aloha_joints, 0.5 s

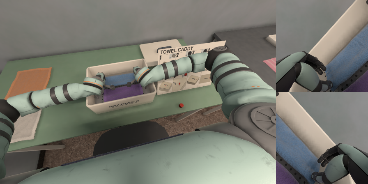R joints 67 46 -86 115 45 -92 126, 472 -98 889, 17 0 -99, 99 1 17, 25, tips 13 21 105, 18 58 105, 3 58 105. L joints 55 45 -73 116 42 -96 118, 472 107 889, 18 0 -98, -98 -1 -18, 26, tips 12 -20 104, 17 -59 105, 3 -59 105. Torso joints 293. Base. Camera 98 -16 1403, 45 -12 -89, -22 -97 2
[0.964, 0.791, -1.279, 2.027, 0.725, -1.667, 2.054, 0.33, 0.012, -0.020, 0.104, 0.017, -0.059, 0.105, 0.003, -0.059, 0.105, 1.170, 0.799, -1.504, 2.013, 0.778, -1.605, 2.205, 0.31, 0.013, 0.021, 0.105, 0.018, 0.058, 0.105, 0.003, 0.058, 0.105, 0.293, 0.000, 0.000, 0.000]

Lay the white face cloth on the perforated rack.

[1.051, 0.832, -1.187, 2.095, 1.023, -1.778, 2.031, 0.33, 0.012, -0.019, 0.104, 0.017, -0.059, 0.105, 0.003, -0.059, 0.105, 1.281, 0.856, -1.440, 2.077, 1.049, -1.644, 2.147, 0.32, 0.013, 0.020, 0.105, 0.018, 0.058, 0.105, 0.003, 0.059, 0.105, 0.293, 0.000, 0.000, 0.000]
